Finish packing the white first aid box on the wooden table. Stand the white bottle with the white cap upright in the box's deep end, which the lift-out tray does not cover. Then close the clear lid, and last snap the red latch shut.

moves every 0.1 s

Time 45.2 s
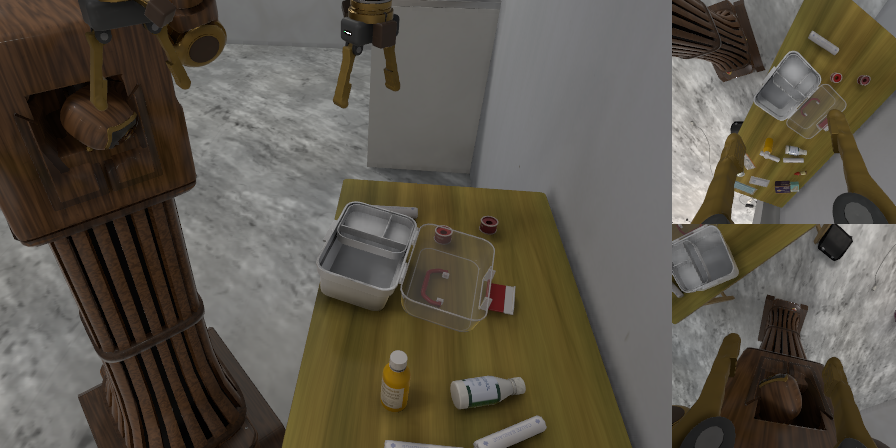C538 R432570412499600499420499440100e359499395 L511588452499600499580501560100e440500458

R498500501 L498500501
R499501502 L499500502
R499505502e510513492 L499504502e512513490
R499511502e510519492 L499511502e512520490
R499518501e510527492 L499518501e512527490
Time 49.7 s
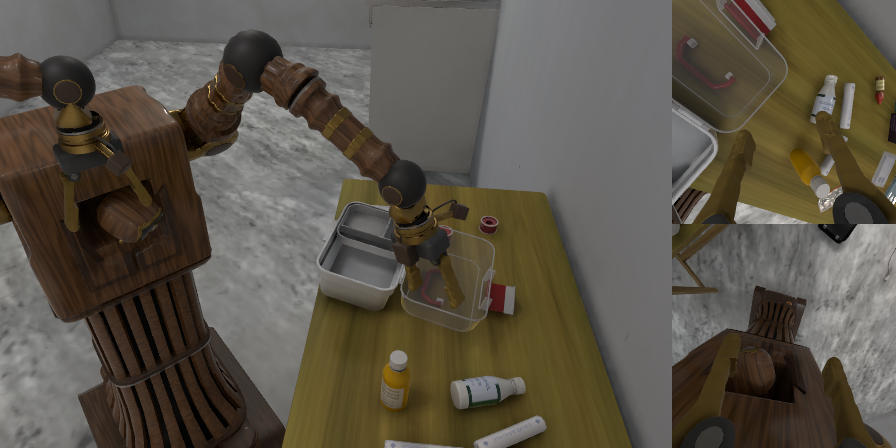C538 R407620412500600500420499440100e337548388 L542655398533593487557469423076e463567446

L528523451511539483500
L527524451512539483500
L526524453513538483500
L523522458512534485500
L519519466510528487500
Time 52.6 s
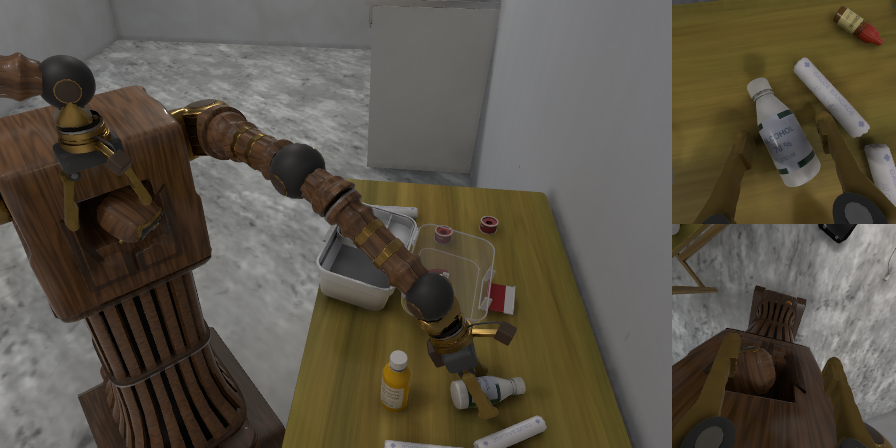C538 R407620413500600500420499440100e337548388 L560684372548586481491483402076e479609434

L495499505
hold
hold
L494498505500500500460
L494498505500500500460
L494498505500500500460
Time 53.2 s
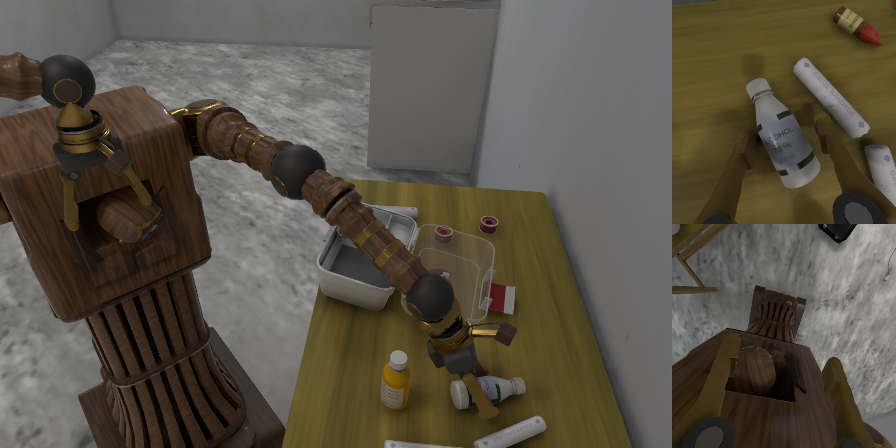C538 R407619413499600500420499440100e337548388 L560684371548586481491483402064e479609434

L494499506500500500460
L494499506500500500460
L495499506500500500490
L495495506500500500490
L494488506499500500490
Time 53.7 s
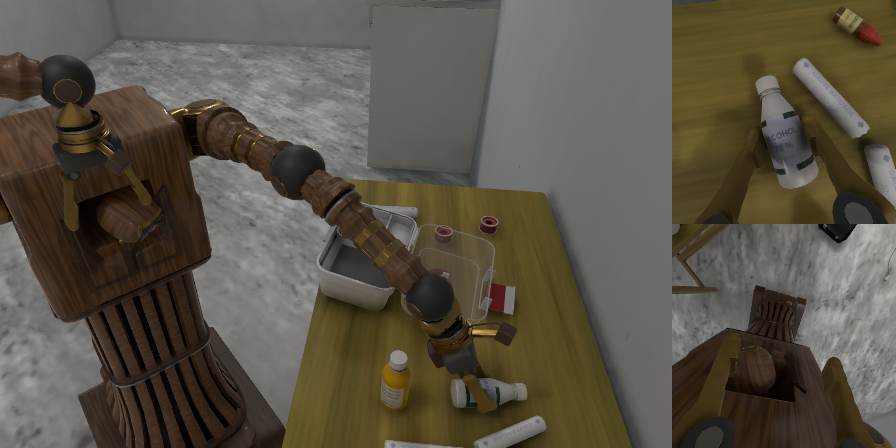C538 R407619413499600500420499440100e337548388 L560684371548586481491483402044e479609434

L493477508
L490464510
L486457516e492474500
L479456524
L471463532
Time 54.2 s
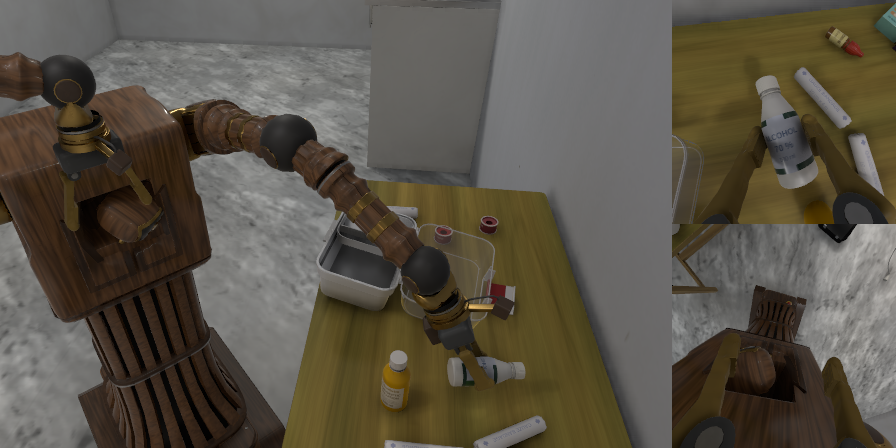C538 R407619413499600500420499440100e337548388 L557673374548585480491482402044e475593435

L462472538500500499500
L454485539
L448496537
L446507533501500501500
L447517528
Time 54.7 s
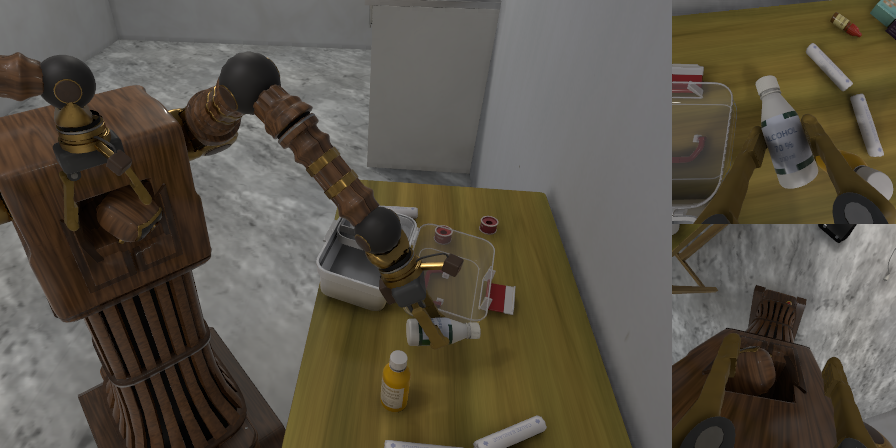C538 R407620413499600500420499440100e337548388 L539665389549585480491482402044e461571440

L453525521
L461532515
L471534509
L481533506
L489528503
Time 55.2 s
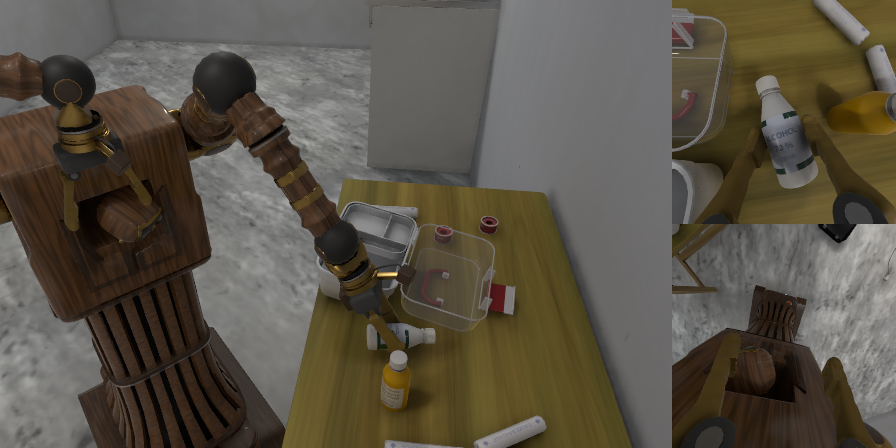C538 R407620413499600500420499440100e337548388 L524677395548585480491483402044e453572435

L494522502
L497514502
hold
hold
hold
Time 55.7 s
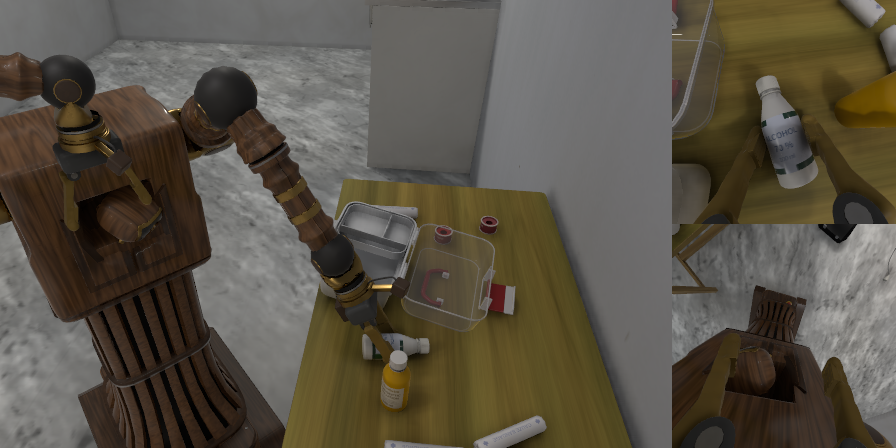C538 R407619413500600500420499440100e337548388 L523684396548585480491483402044e454576433

L499500501500501500514
hold
hold
hold
L499498501
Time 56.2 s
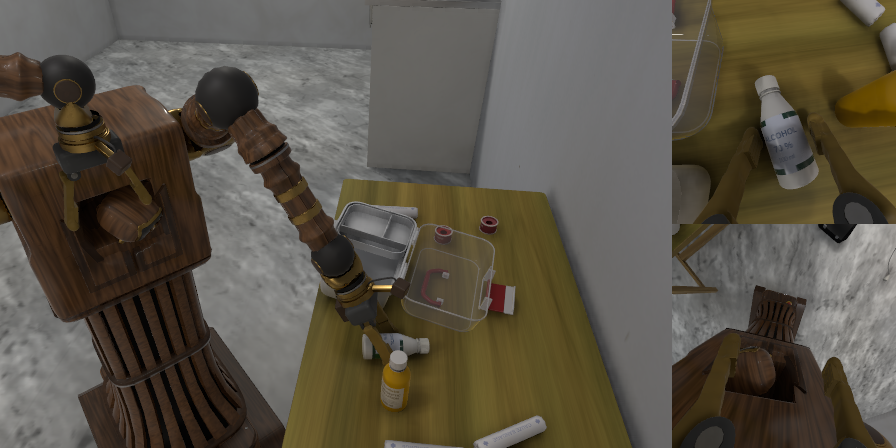C538 R407619413499600500420499440100e337548388 L523684396548585480490483402058e454576433

L499491501
L500483501
L502473502501499502500
L505468502502499506500
L512466502504498513500e531496520
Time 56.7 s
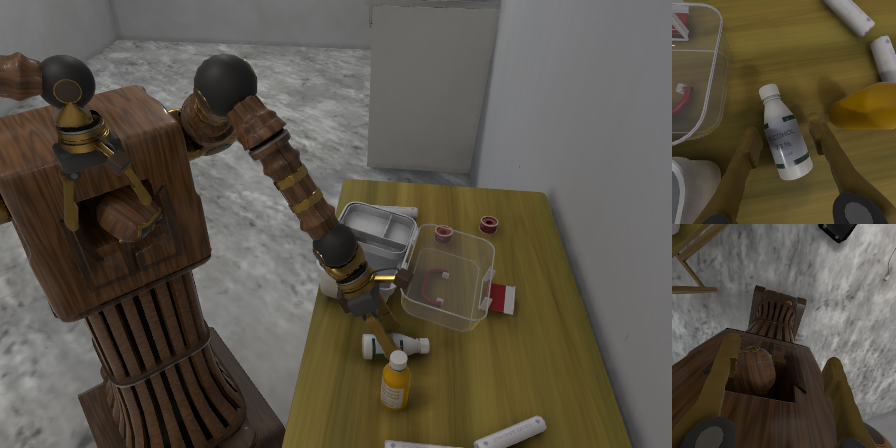C538 R407619413499600500420499440100e337548388 L524677396546587481491483402058e454571436

L519468501507497520500e547506523
L525475501509496527500e560525519
L528483503510496530500
L526492505510496529500
L521497507509497525500
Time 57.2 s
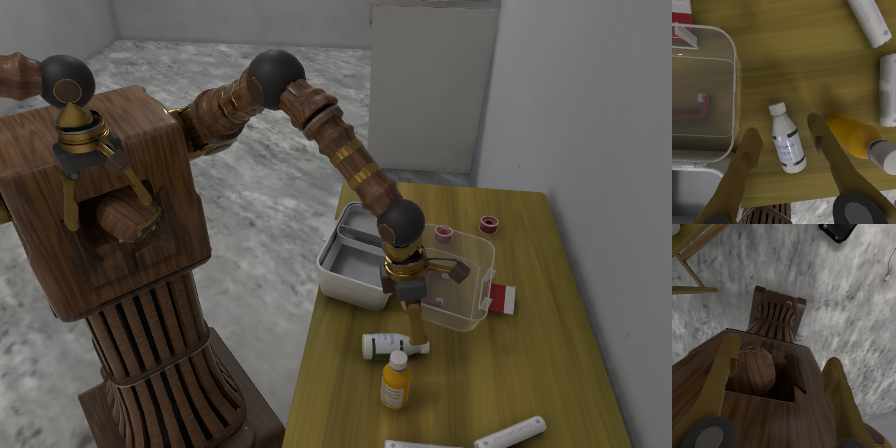C538 R407620413500600500420499440100e337548388 L534668395514599494500494400058e474576446

L512499507506498516500
hold
L499500504501499503500
hold
hold
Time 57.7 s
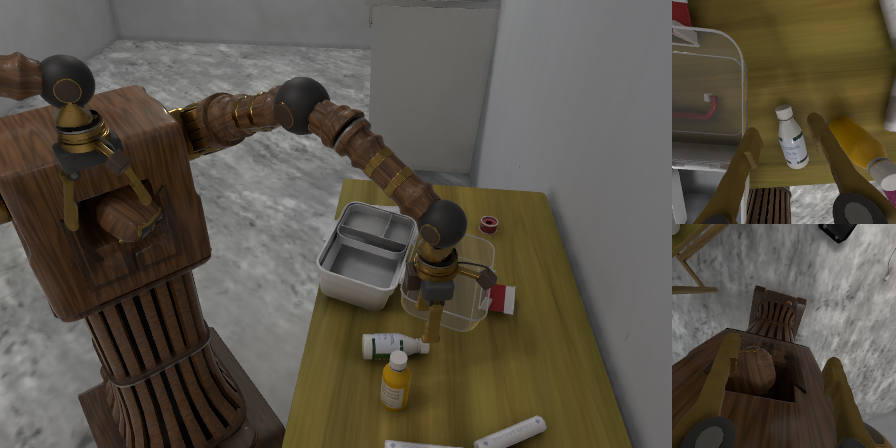C538 R407619413500600500420499440100e337548388 L537668396500600500502500400058e481585446

hold
hold
L497505502500500500491
L498513501
L498521501
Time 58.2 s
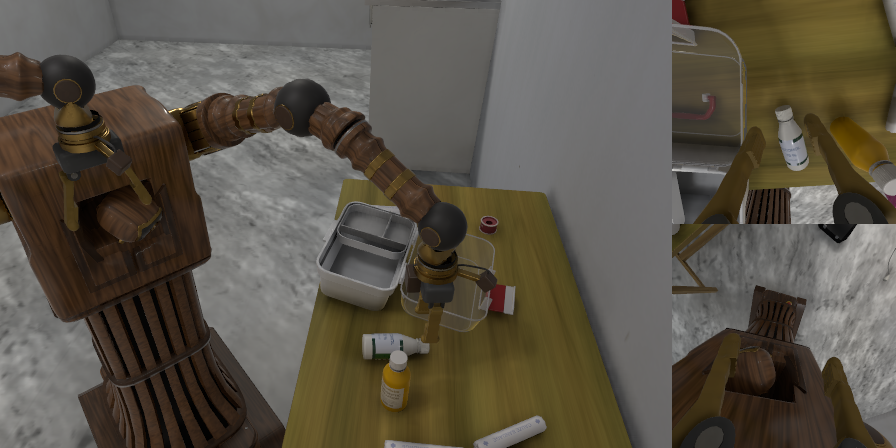C538 R407619413499600500420499440100e337548388 L537670396500600500503500400049e482586445

L498526501
L498528500
L497529500500501499500
L498527500
L498523501
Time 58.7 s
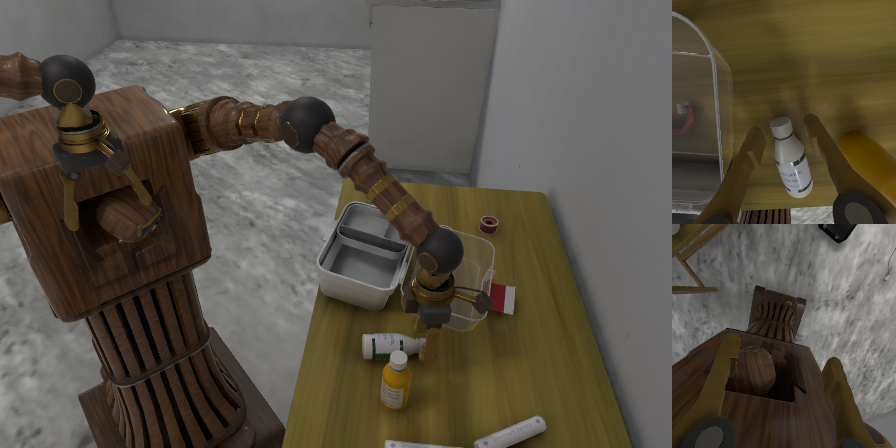C538 R407620413499600500420499440100e337548388 L537681395500600501502501400049e484593443

L498515502
L498506503499500500500
L497501503
hold
hold
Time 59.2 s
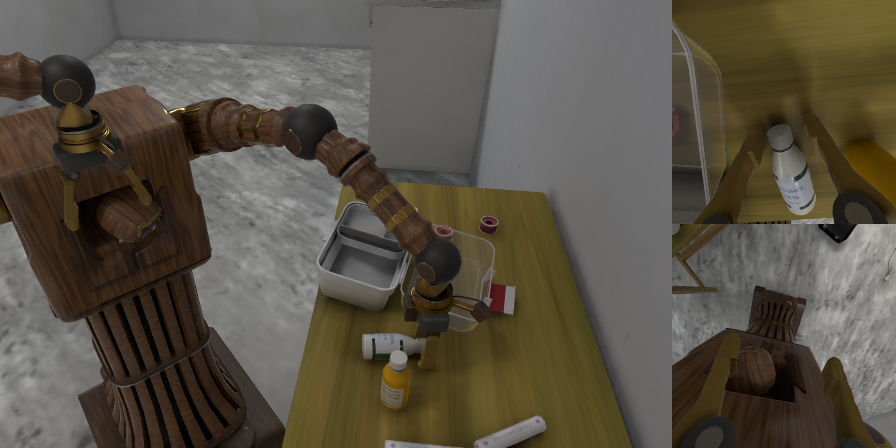C538 R407619413499600500420499440100e337548388 L537685395500600500502500400049e484595443

hold
L498499503500500500460
L498499503500500500460
L498499503500500500460
L497499502500500500467
